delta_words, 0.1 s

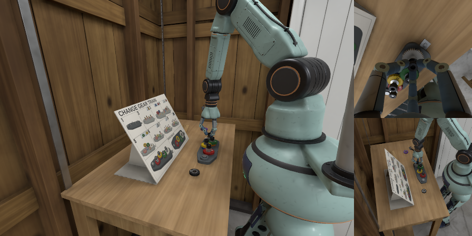R 171 338 829, 0 100 0, 97 0 -24, 17, tips 0 -17 145, 14 8 146, -14 8 146. Base. Camera 404, -1 29 96, 100 2 0

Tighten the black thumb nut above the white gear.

R left 1 away 1 cw 28 close 15t500509495i489494494m512492493 B500500500
